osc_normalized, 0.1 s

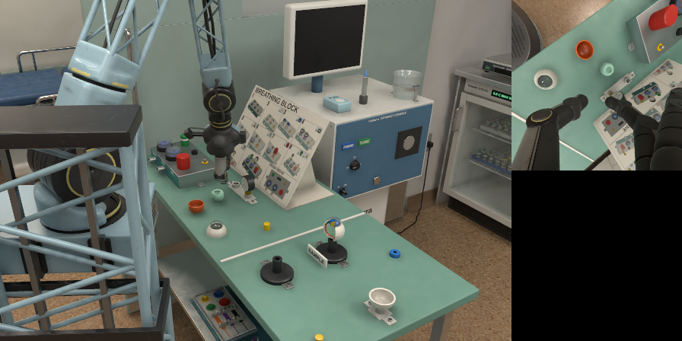R 509 -263 149, 33 -3 -94, 93 -16 33, 30, tips 0 -28 176, 30 122 159, 0 25 178, -30 122 159. Base. Camera -779 -287 790, 89 -4 -45, -5 -100 0

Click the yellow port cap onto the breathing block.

[-0.044, -0.044, 0.010, -0.002, 0.023, 0.040, 0.61, 0.000, 0.000, 0.000, 0.000, 0.000, 0.000, 0.000, 0.000, 0.000, 0.000, 0.000, 0.000, 0.000, 0.000, 0.000]
